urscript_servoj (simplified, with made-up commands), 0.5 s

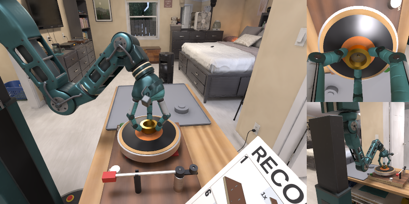R joints 5 13 122 -22 -98 -161, 459 -80 124, 0 -6 -100, -82 57 -3, 49, tips 0 -32 152, 29 17 152, -29 17 152. Torso joints 789. Base. Camera 445 -495 423, 6 88 -47, 100 -7 -1
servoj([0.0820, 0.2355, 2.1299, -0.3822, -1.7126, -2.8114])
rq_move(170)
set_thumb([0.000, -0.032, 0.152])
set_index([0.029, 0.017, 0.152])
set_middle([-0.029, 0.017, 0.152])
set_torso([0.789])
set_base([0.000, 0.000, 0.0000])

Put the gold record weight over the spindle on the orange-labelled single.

servoj([0.1313, 0.2237, 2.1191, -0.3001, -1.6966, -2.7945])
rq_move(196)
set_thumb([0.000, -0.018, 0.147])
set_index([0.010, 0.006, 0.145])
set_middle([-0.010, 0.006, 0.144])
set_base([0.000, 0.000, -0.0003])
